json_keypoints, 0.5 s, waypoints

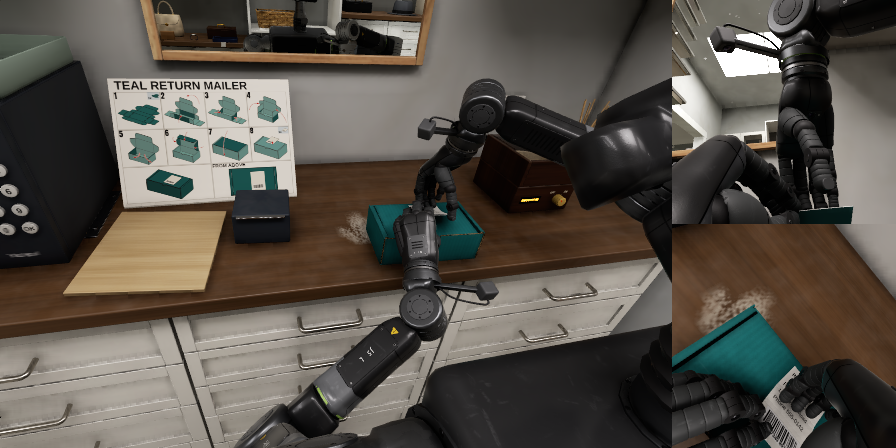R 520 -107 107, -35 -8 -93, 92 18 -36, 72, tips 15 3 124, 21 91 126, 4 90 126, -12 91 122, -27 92 108. L 508 -84 99, 82 -51 -24, -40 -23 -88, 0, tips 15 -43 123, 21 -53 125, 4 -56 125, -13 -49 122, -27 -51 110. Base. Camera -16 250 485, 79 -21 -58, -22 -97 6
{"right": {"points": [562.3, -97.0, 219.1, 477.9, -115.3, 123.9, 562.4, -98.7, 90.6], "thumb": [15.0, 3.2, 124.4], "index": [21.3, 90.8, 125.6], "middle": [4.3, 90.4, 125.7], "ring": [-12.2, 91.5, 121.6], "little": [-27.0, 91.9, 108.2]}, "left": {"points": [409.4, -22.8, 127.5, 504.3, -86.5, 89.8, 512.4, -81.8, 107.5], "thumb": [14.6, -43.1, 123.1], "index": [20.7, -52.9, 125.5], "middle": [4.2, -56.1, 125.2], "ring": [-12.5, -49.3, 121.7], "little": [-27.3, -50.7, 109.5]}, "base": [0.0, 0.0, 0.000]}

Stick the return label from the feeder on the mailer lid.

{"right": {"points": [562.0, -97.7, 201.9, 477.4, -115.9, 106.7, 562.0, -99.0, 73.3], "thumb": [15.0, 3.3, 124.4], "index": [21.2, 91.0, 125.6], "middle": [4.3, 89.7, 125.7], "ring": [-12.2, 91.0, 121.6], "little": [-27.1, 93.2, 107.5]}, "left": {"points": [409.1, -22.8, 127.4, 504.1, -86.5, 89.6, 512.1, -81.8, 107.3], "thumb": [15.0, -53.9, 119.0], "index": [20.1, -45.1, 122.5], "middle": [4.4, -53.0, 124.0], "ring": [-12.5, -48.8, 121.7]}}
